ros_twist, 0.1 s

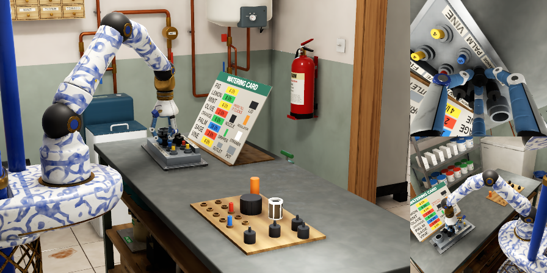R 476 291 70, 0 1 -100, -29 96 1, 22, tips 0 -18 146, 18 10 145, -16 9 146. Base. Camera -233 -1672 620, 39 89 -25, 91 -41 -2

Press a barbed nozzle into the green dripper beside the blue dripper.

twist: {linear: {x: 0.000, y: 0.000, z: 0.028}, angular: {x: 0.00, y: 0.00, z: 0.00}}
gripper: {position: 0.008}
thumb: {thumb_x: 0.000, thumb_y: 0.000, thumb_z: 0.000}
index: {index_x: 0.000, index_y: 0.000, index_z: 0.000}
middle: {middle_x: 0.000, middle_y: 0.000, middle_z: 0.000}
cmd_vel: {linear: {x: 0.000, y: 0.000}, angular: {z: 0.00}}
